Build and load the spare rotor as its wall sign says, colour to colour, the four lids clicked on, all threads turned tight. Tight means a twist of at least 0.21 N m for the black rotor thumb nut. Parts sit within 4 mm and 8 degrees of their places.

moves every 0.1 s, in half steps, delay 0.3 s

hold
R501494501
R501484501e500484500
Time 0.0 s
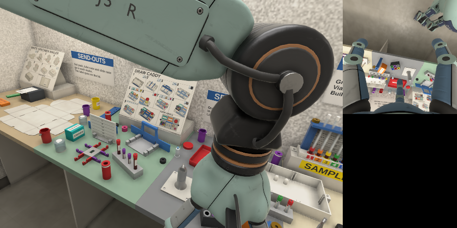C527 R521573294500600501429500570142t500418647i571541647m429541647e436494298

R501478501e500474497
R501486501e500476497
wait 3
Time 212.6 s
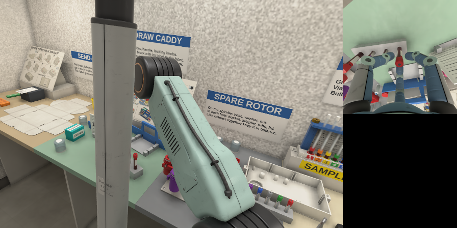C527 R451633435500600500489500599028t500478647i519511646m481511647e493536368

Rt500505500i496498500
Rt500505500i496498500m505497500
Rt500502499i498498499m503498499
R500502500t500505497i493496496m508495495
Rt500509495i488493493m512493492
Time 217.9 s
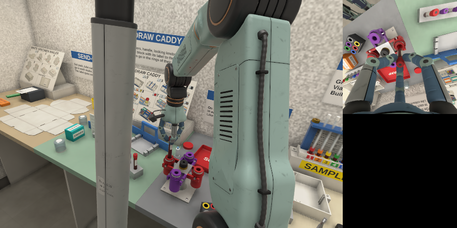C527 R510605405499600500489500599013t500486646i513507646m488507646e528496334

R502544499
R499534498
R499522498t500507497i491496496m508495496
Rt500502499i497498499m503498499
R500502500t500499500i501500500m499501500
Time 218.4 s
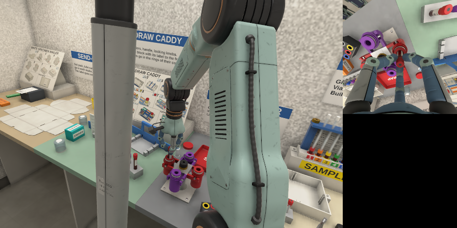C527 R510618405500600500489500599013t500486646i513507646m488507646e527499341

Rt500497500i503501500m498502500
Rt500495500i504502500m496502500
hold
Rm497501500
Ri501501500
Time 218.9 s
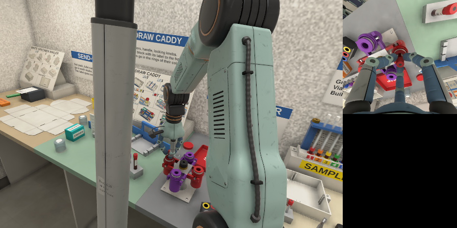C527 R510621405500600500489500599016t500484647i514508647m486508647e527500342

Rt500499500m499501500
hold
hold
R498484501t500498500i502501500m499501500
R492464502
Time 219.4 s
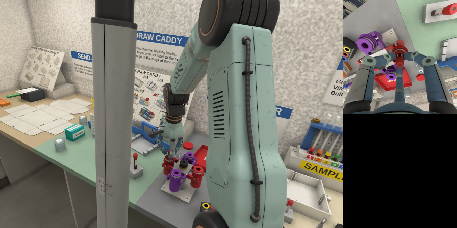C527 R510621405500600500489500599024t500480647i517510647m482510647e527500342

R472444506500494500500t500499500m499501500
R447436509500488500500
R421450515500484500500
R403474519500480500500
R397504521499480498500
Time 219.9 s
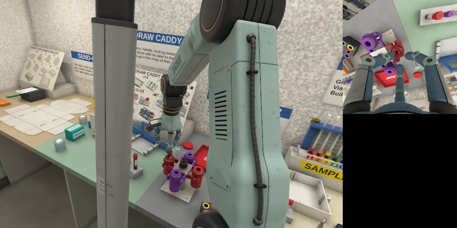C527 R507613405499600500488500599028t500478647i519511647m481511647e526498339

R401526520500480500500
R421556515501484502500
R445574510501488502500
R471568505
R490546502
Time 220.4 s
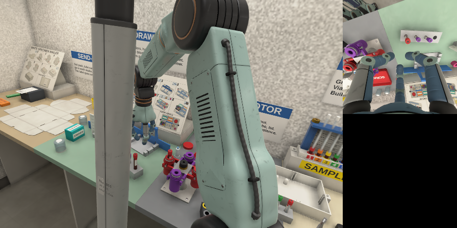C527 R480610411500600500469500595028t500478647i519511647m481511647e516502344

R500524500
hold
hold
hold
R499510498498498501500
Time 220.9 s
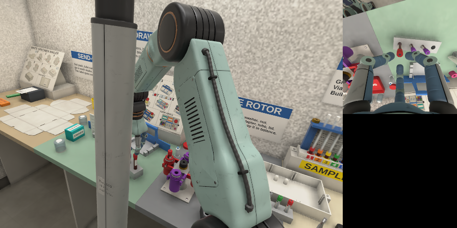C527 R475623412500600500466500594028t500478647i519511647m481511647e509509351

R497522499
R497532499
R498538501
R500532500
R500522500
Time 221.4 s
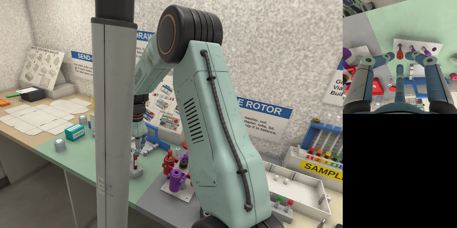C527 R475627412500600500465500594028t500478647i519511647m481511647e509510352

R500510500
hold
hold
Rt500505500i495498500m505497500
R500500500
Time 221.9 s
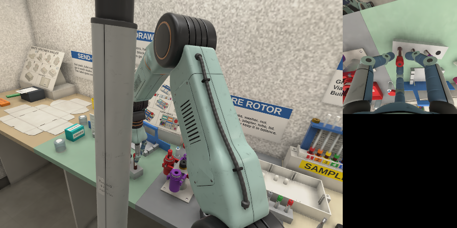C527 R474633412500600500465500594028t500478647i519511647m481511647e507513355

Rt500505500i495497500m505497500
Rt500505500i495497500m505497500
Rt500505500i495497500m505497500
Rt500501500i498498500m503498500
Rt500504498i495497497m506497497
Rt500507496i490494494m510494494
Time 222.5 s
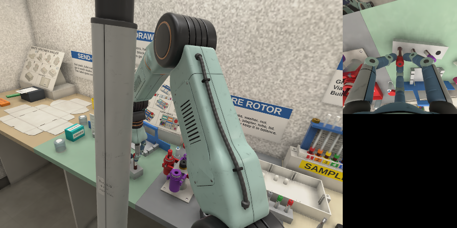C527 R474633412500600500465500594017t500484647i514508647m486508647e507513355

Rt500511494i487493492m513492491
Rt500510495
Rm512493493
hold
hold
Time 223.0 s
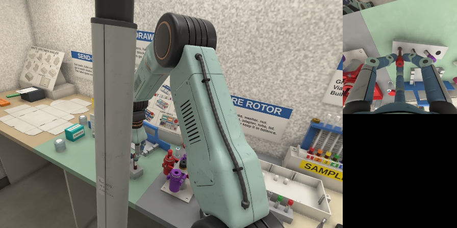C527 R474633412500600500465500594013t500485646i513507647m488507647e507513355

R500484500
R500464500
R500440500
R500422500499500498500
R502406499
R505396497
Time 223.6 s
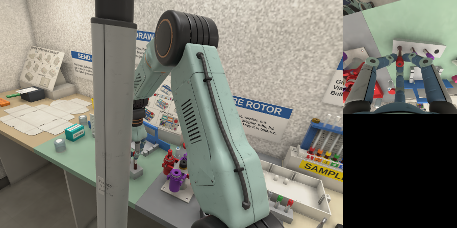C527 R474630412500600500465500594013t500485646i513507646m488507646e508511353

R523398492
R544404486
R570430479
R588452472
R599474467
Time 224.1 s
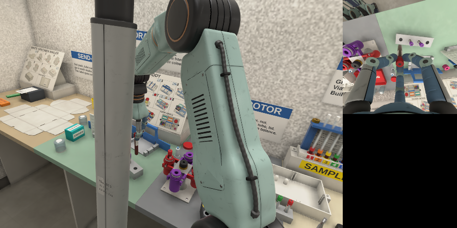C527 R477604411500600500465500594013t500485646i512507646m488507646e514502343

R603490465
R605500465
R605500465
R607502464
R605504465
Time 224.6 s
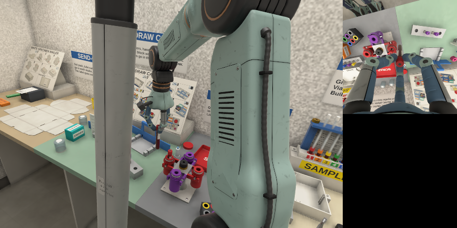C527 R500592403499600500465500594013t500485646i512507646m488507646e527494329

R601512466
R590522471
R563530479
R533530489m511492493
R512520497
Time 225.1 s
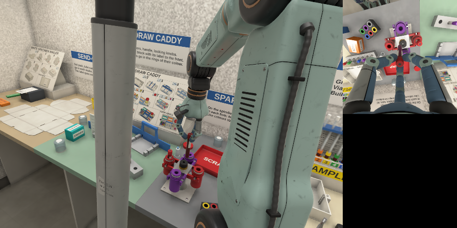C527 R528593393499600500465500594013t500485646i512507646m488507646e535490317

R504508498501500497500
hold
hold
hold
R499504503
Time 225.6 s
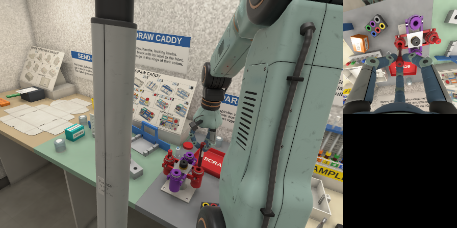C527 R537599390500600500465500594013t500485646i512507646m488507646e537490317

R499508503498500501500
R501510502
R500510500
R500510500
R500510500
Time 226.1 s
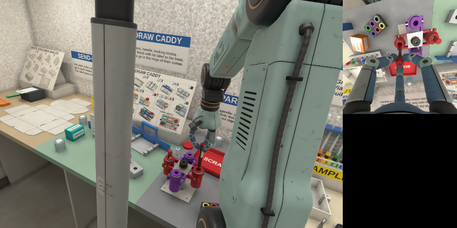C527 R537600390500600499465501594013t500485646i512507646m488507646e537490317

R500510500
R500510500
R500510500
R500508500
hold
